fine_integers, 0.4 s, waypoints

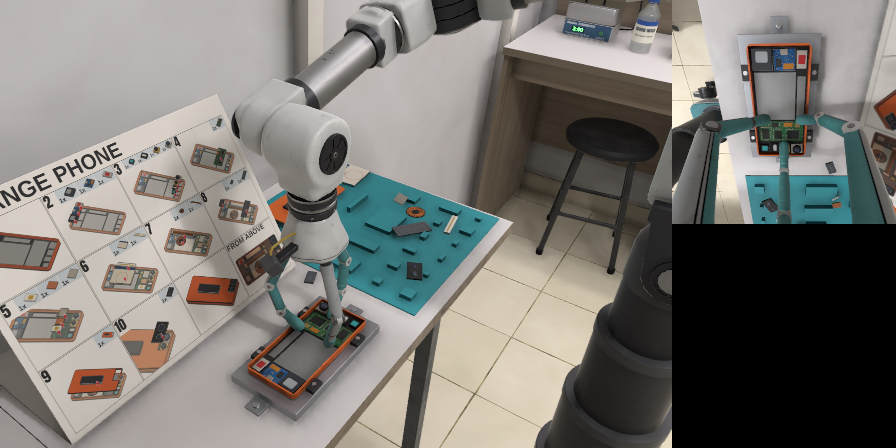R 390 166 32, -2 -7 -100, 84 -54 2, 45, tips 0 -30 200, 24 14 199, -24 15 199. Base. Camera 50 680 626, 43 -70 -56, -84 -54 3
38974,16642,3205,27156,14734,-708,4475,0,-3035,20007,2385,1373,19897,-2445,1457,19937,0,0,0

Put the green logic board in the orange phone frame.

39124,16588,3988,27168,14707,-713,5420,0,-3036,19907,3162,1977,20095,-2692,1588,19902,5,6,0
